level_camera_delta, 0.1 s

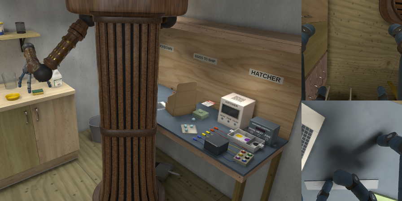R -73 998 2196, 2 100 0, -20 0 98, 106, tips 0 -151 153, 83 0 179, 0 -25 125, -80 -2 180. L -852 740 1819, 0 100 0, 100 0 6, 195, tips 0 110 179, 110 0 179, 0 -110 179, -110 0 179. Base. Camera 1858, 1 42 91, 100 -3 0

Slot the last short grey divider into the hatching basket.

R498503499499500502499i499500500m500500500r502500501 L500500500500500500500 B500500500
